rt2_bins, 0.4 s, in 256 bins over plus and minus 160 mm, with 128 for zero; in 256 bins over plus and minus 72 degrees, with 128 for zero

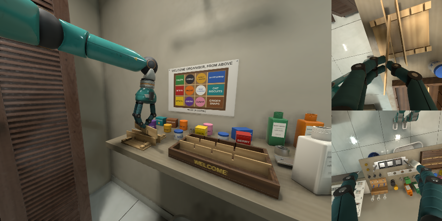R 476 -305 427, 0 0 -100, 0 100 0, 126, tips 0 -75 146, 12 74 147, -12 74 147. L 464 415 98, -10 3 -99, 98 -17 -10, 0, tips 0 7 145, 12 -8 146, -12 -8 146. Base. Head 40 8. Camera 178 60 219, 76 64 -14, 64 -77 0

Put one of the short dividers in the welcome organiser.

0 128 128 128 128 128 128 0 128 128 128 128 128 128 128 128 128 167 55 129 127 128 64 255 128 128 128 128 128 128 128 128 128 128 128 128 128 128
